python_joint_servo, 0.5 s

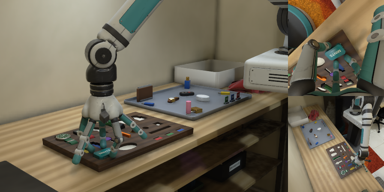R joints -49 51 87 0 42 62, 452 457 819, 0 0 -100, 98 -22 0, 51, tips 0 -35 147, 113 -37 129, 19 26 147, -19 27 147, -113 -37 129. Torso joints 680. Base. Camera -108 1140 1179, 52 -82 -24, -85 -53 -1
arm.servo_j([-0.862, 0.888, 1.515, -0.005, 0.737, 1.083])
arm.gripper.move(0.051)
arm.move_thumb(0.000, -0.035, 0.147)
arm.move_index(0.113, -0.037, 0.129)
arm.move_middle(0.019, 0.026, 0.147)
arm.move_ring(-0.019, 0.027, 0.147)
arm.move_little(-0.113, -0.037, 0.129)
torso.move(0.680)
base.move(0.000, 0.000, 0.000)

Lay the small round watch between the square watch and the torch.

arm.servo_j([-0.808, 0.800, 1.619, -0.005, 0.722, 1.020])
arm.gripper.move(0.039)
arm.move_thumb(0.000, -0.028, 0.146)
arm.move_index(0.112, -0.037, 0.130)
arm.move_middle(0.017, 0.022, 0.147)
arm.move_ring(-0.016, 0.022, 0.147)
arm.move_little(-0.113, -0.036, 0.129)
